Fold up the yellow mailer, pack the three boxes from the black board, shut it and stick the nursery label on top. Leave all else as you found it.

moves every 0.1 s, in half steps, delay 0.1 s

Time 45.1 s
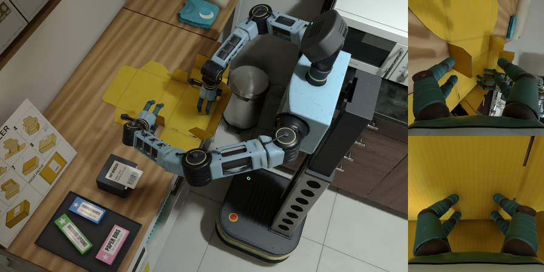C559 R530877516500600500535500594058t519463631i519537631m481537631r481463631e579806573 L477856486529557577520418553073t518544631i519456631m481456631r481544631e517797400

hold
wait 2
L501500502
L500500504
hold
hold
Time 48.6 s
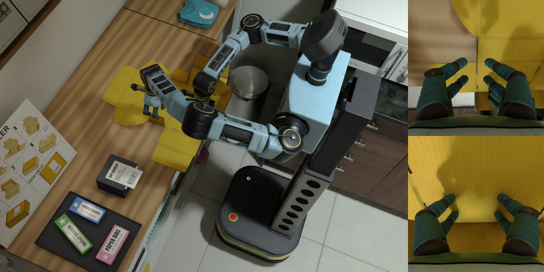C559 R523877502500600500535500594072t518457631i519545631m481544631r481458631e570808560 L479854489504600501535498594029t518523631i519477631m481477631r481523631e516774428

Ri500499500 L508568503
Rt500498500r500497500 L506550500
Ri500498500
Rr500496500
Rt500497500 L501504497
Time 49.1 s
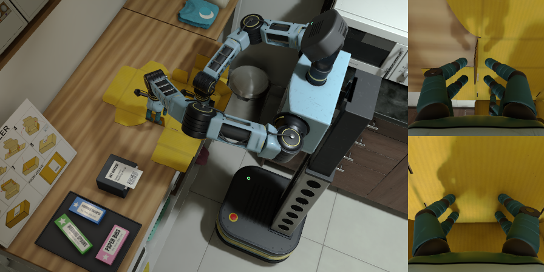C559 R522877502500600500535500594072t518457631i519545631m481544631r481458631e570808560 L480863490503600499535500594029t518523631i519477631m481477631r481523631e515778430

Ri500497500r500495500 L499502498
hold
Ri500497501 Lt500496500i500505500m500505500r500495500
Rt500497501r500495501
Lt500496500i500505500m500505500r500495500
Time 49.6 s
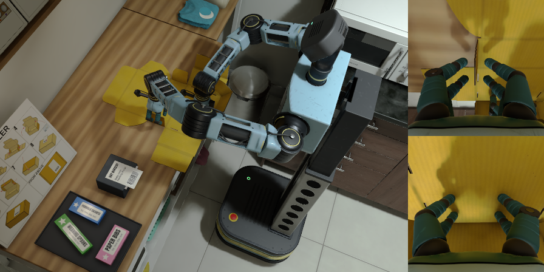C559 R522877502500600500535500594072t518457631i519545631m481544631r481456631e570808560 L480864490503600499535500594024t518520631i519480631m481480631r481520631e515779430

Rt500496501m500499501 Lt500496500i500505500m500505500r500495500
Rt501496500r500496500 Lt500496500i500505500m500505500r500495500
Ri500497501 Lt500496500i500505500m500505500r500495500
Lt500496500i500505500m500505500r500495500
Lt500496500i500505500m500505500r500495500
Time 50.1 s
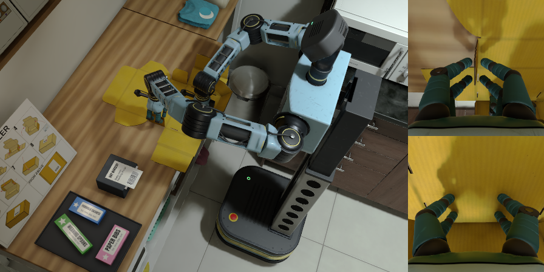C559 R522877502500600500535500594074t519455631i519545631m481544631r481456631e570808560 L480864490503600499535500594011t518514631i519487631m481487631r481513631e515779430

Rt500501500i500495500m500495500r500502500 Lt500496500i500505500m500505500r500495500
Rt500506500i500490500m500490500r500509500 Lt500496500i500505500m500505500r500495500
Rt500509499i500485499m500485499r500514499 Lt500496500i500505500m500505500r500495500
Ri500486500m500486500r500513500 Lt500496500i500505500m500505500r500499500
Rt500505500i500491500m500491500r500509500 L505498496501500508500i500499500m500500499
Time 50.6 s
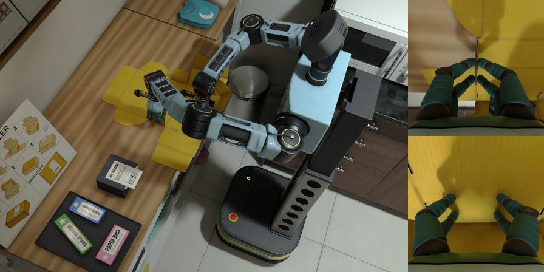C559 R522877502500600500535500594061t519462630i519539631m481538631r481460631e570808560 L480864490503600499535499594000t518509631i519492632m481492632r481509632e515778430

Rt500500501i500497500m500497500r500504500 L512496491506502519500t500493496i500513493m500514493r500485493e498480462
Rt500497500i500499500m500500501r500502500 L521494487510502530500t500484491i500526484m500526484r500472484e497474443
Ri500500501m500501500r500500501 L526492485513502538500t500479486i500534475m500534475r500465475e497476434
Rt500496500i500502500m500502500r500499500 L529492486516500539500t500480488m500533476e501476437
Rm500503501r500498501 L532494487516500541500i500533476e501486444
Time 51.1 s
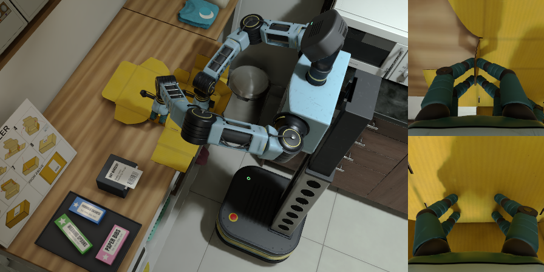C559 R522877502500600500535500594063t519461631i519539631m481539631r481461631e570808560 L483863488484599505536501593000t519506629i519494631m481494631r481507631e515774421

Ri500502501 L532496489516500541500r500467476e501496448
Rt500497501i500503501m500503501r500497501 L532500489516502541500e500508452
Rm500504500r500496500 L529500493513502533500e500514461
Rt500497500
L510500498504500509500
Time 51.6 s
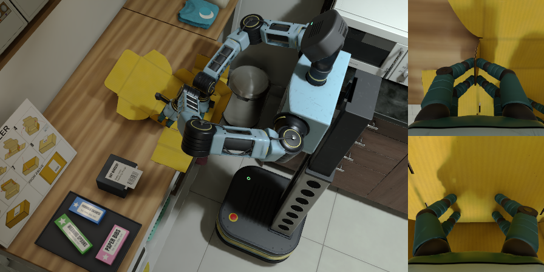C559 R522877501499600500535500594064t519460631i519540631m481539631r481460631e570808560 L488862486460590515536500593000t519506629i519494631m481494631r481506631e515774412

hold
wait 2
Lt500483491m500516491r500484491
Lm500494499r500506499
hold
Lm500494499r500506499
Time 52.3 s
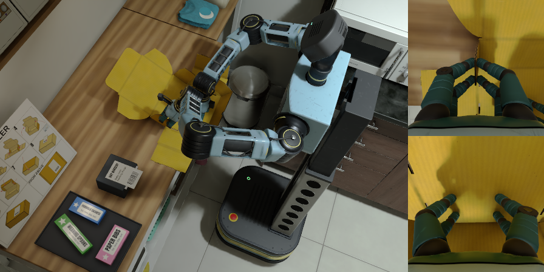C559 R522877501499600500535500594065t519459631i519540631m481541631r481459631e570808560 L488862486459590516536500593000t519507630i519494631m481490630r481511630e515775411

Ri500503500 Lt500482490m500494499r500506499
Lm500491501r500508501
Lm500490501r500510501
hold
hold
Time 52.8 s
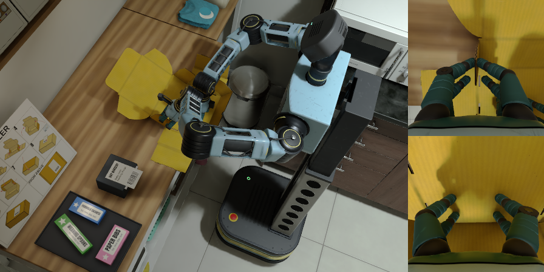C559 R522877501499600500535500594065t519459631i519540630m481541631r481459631e570808560 L488862486459590516536500593000t519507630i519494631m481479630r481521630e515775411

hold
hold
L519500493499500498500
L534498488499500496500
L549500482498500494500
L555506480495500493500
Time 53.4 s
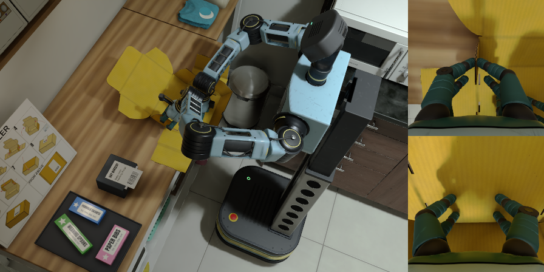C559 R522877501499600500535500594065t519459631i519540630m481541631r481459631e570808560 L491862485460590516536500593000t519507630i519494631m481478630r481523631e515774410

L558514477494500491500
L556520478494500490500
L554528478496500489500
L548532481496500491500
L543536483496498491500
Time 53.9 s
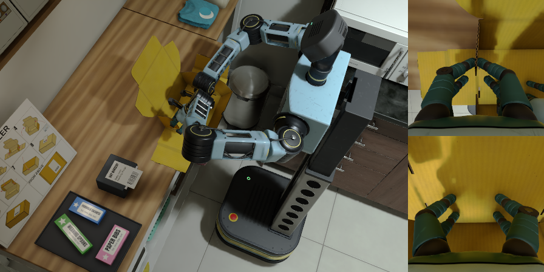C559 R522877501500600500535500594065t519459631i519540630m481541630r481459631e570808560 L502865481465592514537500593000t519507630i519494631m481478630r481523631e515775408

R503510503 L533534487
R510474504 L524530490495500493500e496526501
R517432506 L513522495496500495500e497526497
R524390506
R533376502t500499500i500502500m500502500r500498500 L503510497
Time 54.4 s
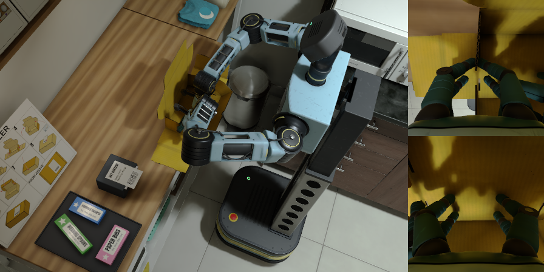C559 R524872502500600500535500594069t519457631i519542631m481542631r481458631e570805563 L506869480467593513536500593000t519507630i519494630m481478630r481523631e515779407

R553396494
R577424482
R601456468
R615478460
R618500455
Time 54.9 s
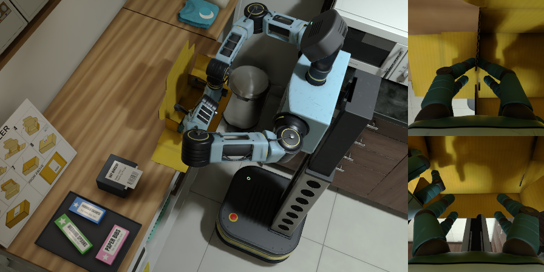C559 R536855499499600500535501594071t519456631i519544631m481544631r481456631e572799567 L506869480467593513536500593000t519507630i519494630m481478630r481523631e515780407

R607520455
R572552460
R533576470501500497500
R488568486
R454540503
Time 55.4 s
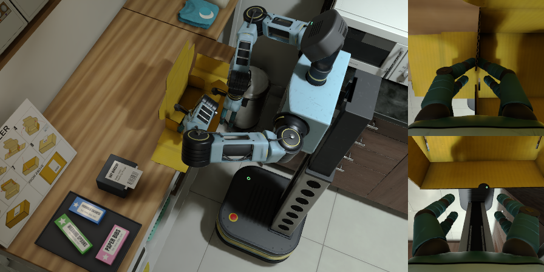C559 R551864491500600501535499594072t519456631i519544631m481544631r481456631e571805564 L506869480467593513536500593000t519507630i519494630m481478630r481523631e515780407

R434514518
R428500525
R445498520
hold
hold
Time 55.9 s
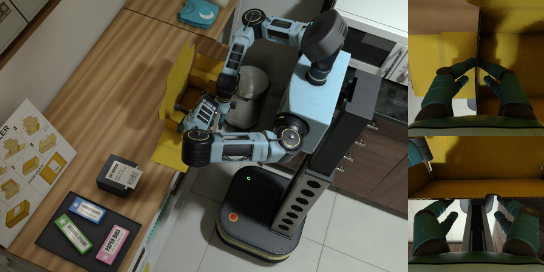C559 R540865494500600500535499594072t519456631i519544631m481544631r481456631e571804563 L506870480467593513536500593000t519507630i519494630m481478630r481523631e515780407

hold
hold
hold
Rt500499501i500500501
Lm500506501r500493501
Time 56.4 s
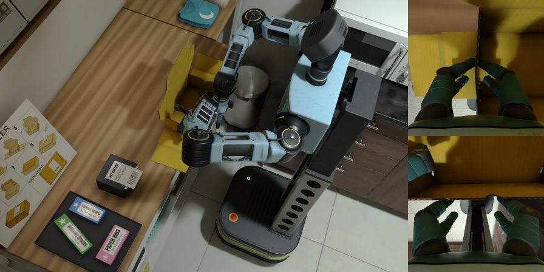C559 R540865494500600500535500594072t519456631i519544631m481544631r481456631e571804563 L506870480467593513536500593000t519507630i519494630m481478630r481523631e515780407

Lm500513496r500487496
Rt500499500 Lm500513496r500487496
Lm500513495r500487495
Lm500512495r500488495
R500500500 Lm500511496r500489496
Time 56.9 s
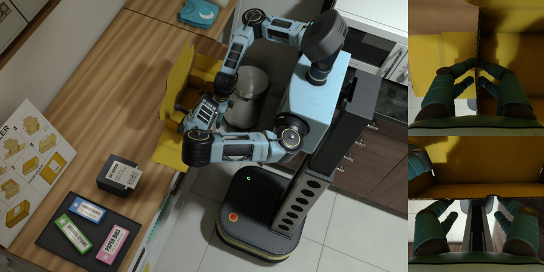C559 R540865494500600500535500594073t518456632i519545632m481544631r481456631e571804563 L506870480467593513536500593000t519507630i519494630m481492627r481508627e515780407

Rt500499499 Li500522487m500511494r500489494
Li500521488m500512494r500488494
hold
Ri500499499
R500500500
Rt501499500
hold
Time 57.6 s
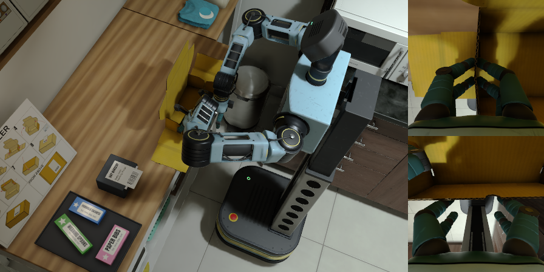C559 R539865494500600501535500594072t518456631i519544631m481544631r481456631e571804563 L506870480467594513536500593000t519506629i519493631m481493627r481507627e515780407

hold
R533504530498500501500t500505500i500494500m500494500r500505500
R562508559493500503500
R576506586481500506500t500506500r500505500 Li500518490
R569500597470500510500t500505500i500492500m500493500r500507500 Li500517491
R557494600460500512500t500514498i500479497m500479497r500521497 Li500518491
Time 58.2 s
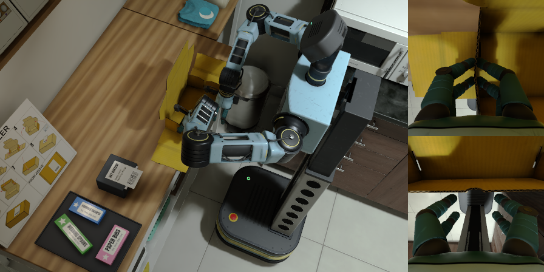C559 R548866505496600492535509593059t519462631i519537631m481538631r481462631e584804578 L506870480467594513536500593000t519505629i519492631m481493627r481507627e515780407

R550490603455500516500t500505500i500493500m500493500r500507500
R546488604453500517500t500497501i500505501m500505501r500496501
R546490609451500518500t500493501r500490501
R546492615451500518500
R547492623451500518500m500503500
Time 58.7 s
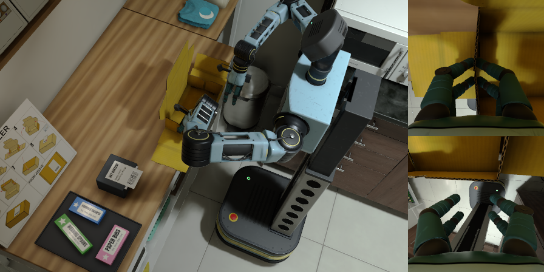C559 R557864523487592463532539587055t519464631i519535631m481535631r481465631e623799595 L506870480467594513536500593000t519505629i519491631m481493627r481507627e515780407

R547494632452502519500
R544494637452502519500
R535498637454502520500
R522500631456502520500
R488504615460502518500
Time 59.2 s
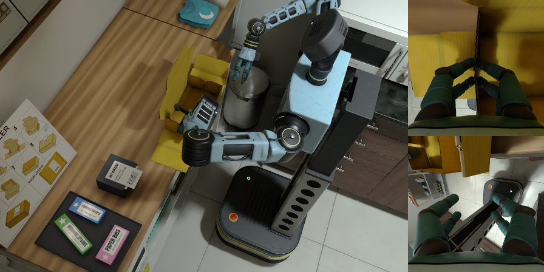C559 R566863552476571434525571566058t519463631i519537631m481537631r481463631e647790593 L506870480467594513536500593000t519505629i519491631m481493627r481507627e515780407

R452508595465500514500
R413514574472500511500
R387520552478500509500e384558512
R386524507483500507500
R398526461487500505500
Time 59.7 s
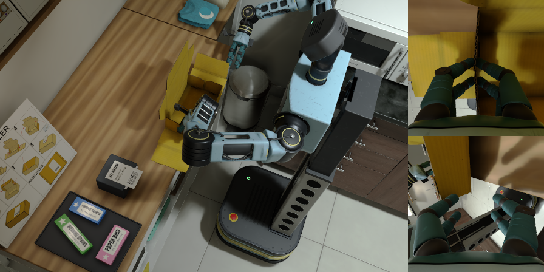C559 R551866567470553421519585550058t519463631i519537631m481537631r481463631e632798595 L506870480467594513536500593000t519504629i519491631m481493627r481507627e515780407

R422524430
R442518415496500501500
R458508416494500502500 L500510496
R468494420489500504500 L500512496
R474478431485500506500 L500512496
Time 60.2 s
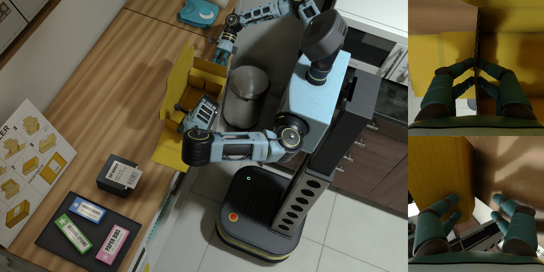C559 R539869554470549418517587546058t519463631i519537631m481537631r481463631e622804594 L506870480467594513536500593000t519504629i519491631m481493626r481507627e515780407

R479466437485500506500
R483458447493500503500
R483456453502500499500r500501500
R483462453515500494500
R483470453524500490500
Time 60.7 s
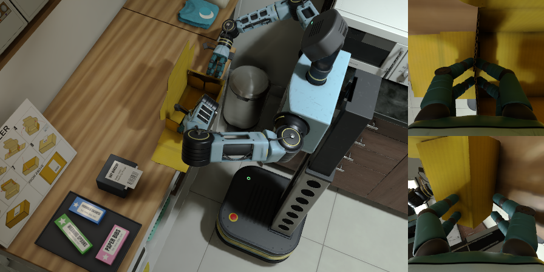C559 R535862543469544416515590541058t519463631i519537631m481537631r481463631e620804594 L506870480467594513536500593000t519504629i519491631m481493626r481507627e515780407

R485480452536500488500e472462505
R487490456542500485500
R486496460547500483500
R488500466549500482500
R491504471549500482500
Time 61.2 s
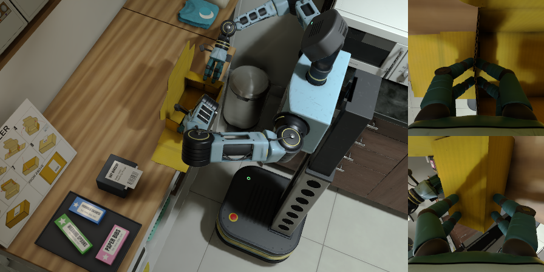C559 R532860534475569432524572565058t519463631i519537631m481537631r481463631e614796594 L506870480467594513536500593000t519504629i519491631m481493626r481507627e515780407

R493506477549500482500r500499500
R493510481549500482500
R493512483551500482500
R494514485552500484500
R495516487552500484500
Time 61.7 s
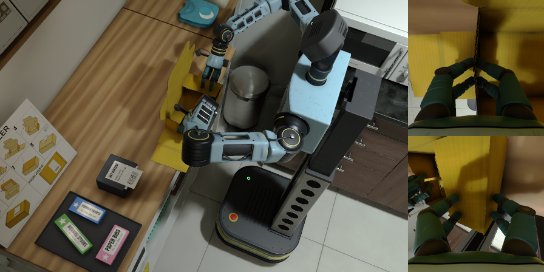C559 R531862532484588456531547583058t519463631i519537631m481537631r481463631e601789591 L506870480467594513536500593000t519504629i519491631m481493627r481507627e515780407

R496518489551500482500
R497520488551500482500r500500501
R496522489549500482500e412470441
R498522490547500483500e420476441
R498516494536500488500
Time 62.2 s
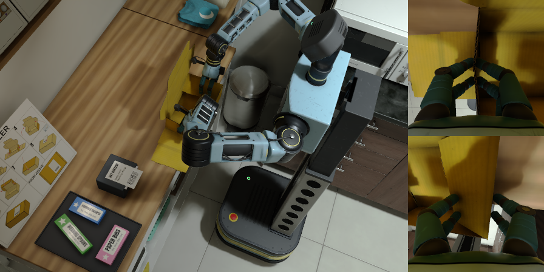C559 R530866530496599488534513593058t519463631i519537631m481537631r481462631e585783582 L506870480467594513536500593000t519504629i519491631m481493626r481507627e515780407

hold
Rt500500501
hold
Rr500501500
hold
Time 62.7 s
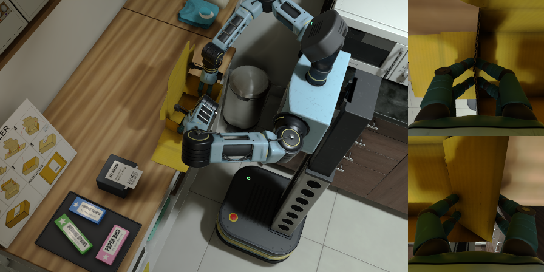C559 R530868530500600500534500594058t519463632i519537631m481537631r481463632e581782578 L506870480467594513536500593000t519504629i519491631m481493626r481507627e515780407

hold
R502506499i500495500m500495500r500500499 L501506497i500512495
R500510500 L501502497
R501516502m500495500 L501498497
R501518504t500505499i500494499m500494499r500508500 L501496497t500487492i500515494
R504518505t500507499i500492499m500492499r500510500 L501494497
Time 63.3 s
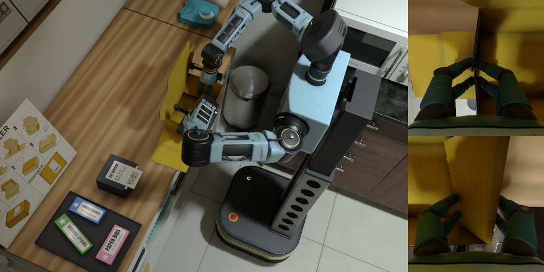C559 R530870530500600500534500594054t519464632i519534631m481534631r481464631e581783578 L506870480468594512536500593000t519502628i519489632m481493627r481507627e515780407

R505518507t500507499i500491499m500491499 Li500513495
R506518509t500507499i500490499m500490499r500509499
R506518509i500490498m500490498r500509498
R506514509t500509498i500487497m500487497r500513497
R505512507t500510498i500487497m500487497r500514497
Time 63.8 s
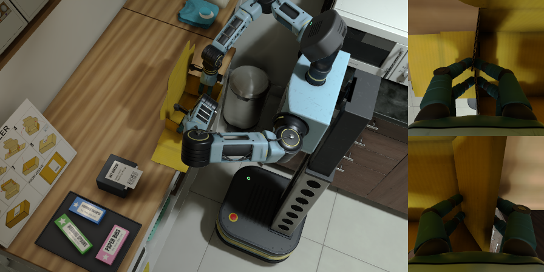C559 R530873532500600501534500594036t519472630i519524630m481524630r481473630e581785579 L506869479468594512536500593000t519502628i519488632m481493627r481507627e515779407

R505510507t500510498i500488497m500488497r500514497
R505508507t500509499i500488498m500488498r500514497
R505506507t500508499i500488497m500488497r500514496
R504504509t500508499i500488497m500488497r500515496 L502500499
R504506509t500509498i500487496m500487496r500516495
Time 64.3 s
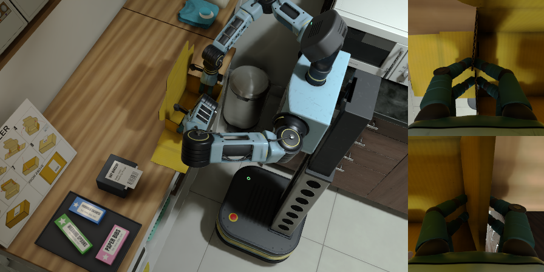C559 R531874533500600500534500594022t519479630i519517629m481517629r481479630e582785580 L506869479468594512536500593000t519502628i519488632m481493627r481507627e515779407

R504506511t500510497m500487496r500517494
R505506513t500511496i500486495m500486495r500519493
R507506512t500512496i500485494m500485494r500520492
Ri500484494m500484494r500521492
Rt500513496i500484493m500483493r500522491
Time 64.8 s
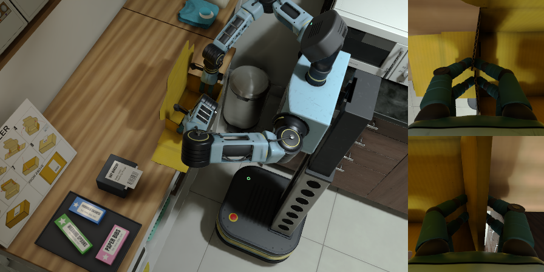C559 R531874535500600500534500594015t519482629i519513628m481514628r481483629e583785580 L506869479468594512536500593000t519502628i519488632m481493627r481507627e515780407

hold
Rt500510496i500485493m500484493r500520491
Rt500511496i500481491m500481491r500520491
Rt500512496i500481491m500480491r500521490
Rt500513495i500480490m500480490r500523489
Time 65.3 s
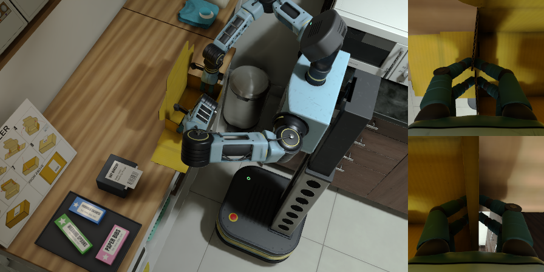C559 R532875535500600500534500594004t519488628i519508627m481508627r481489628e583786581 L506869479468594512536501593000t519502628i519488632m481493627r481507627e515779407

Ri500479489m500479488r500524487
Rt500513494 L504498499
Ri500479488
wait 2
R502498499t500510496i500484492m500484492r500518491
R501498497t500503499i500494498m500494498r500507498
R503496497t500499500i500501500m500501500r500499500
R503496497t500497500i500503500m500503500r500497500
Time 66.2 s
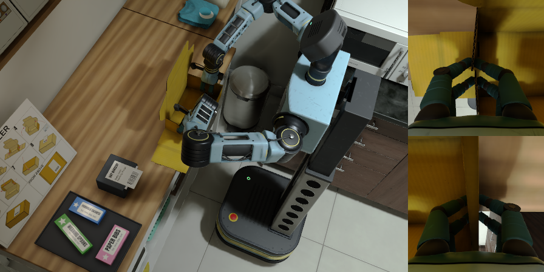C559 R532874535500600500534500594006t519487628i519509628m481509628r481488629e583785580 L506869479468594512536501593000t519502628i519488632m481493627r481507627e515779407

R503494497t500495500i500505500m500505500r500495500
R503488497t500487502i500516502m500515502r500487502
R503454497t500488502i500516503m500516503r500487502
R502418495
R497396488t500497501
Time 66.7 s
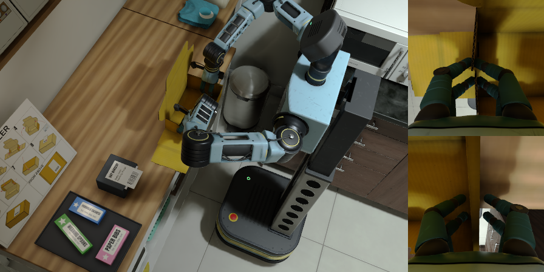C559 R532866534500600500534500594036t519473630i519526631m481526631r481474630e584783581 L506869479468594512536501593000t519502628i519488632m481493627r481507627e515779407

R496400478t500499501
R490436465i500502500
R487478458e470488473
R488510466
R494520479m500501500
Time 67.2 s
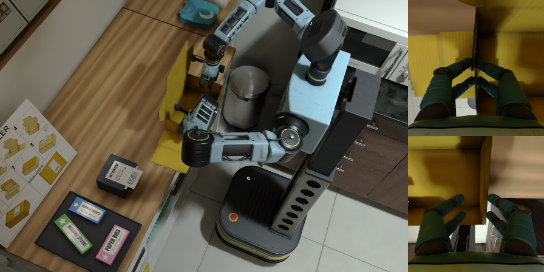C559 R530857529500600501534499594039t519472631i519528631m481527631r481473631e582778579 L506869479468594512536501593000t519502628i519488632m481493627r481507627e515779407

hold
Rt500499500 L502498499
Ri500499501
Rm500499501
hold
hold
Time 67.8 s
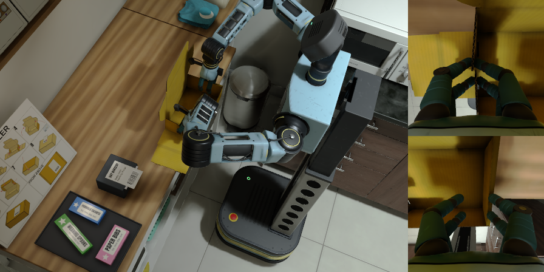C559 R529858528500600502534498594041t519472631i519529631m481529631r481472631e581778577 L506869479468594512536501593000t519502628i519488632m481493627r481507627e515779407

R502498499 Lt500494496i500507497m500506497r500494497
R502484499i500498501 L502490499t500499500i500499500m500499500r500499500
R502472499m500498501 L502452499t500502500i500498500m500498500r500502500
R502464495 L504410499t500504500i500496500m500496500r500504500
R500470474i500500499m500499500 L504384490499500496500t500515501i500489499m500488502r500513502
R497482449m500501499 L503388475496500491500t500518502m500485503r500515503
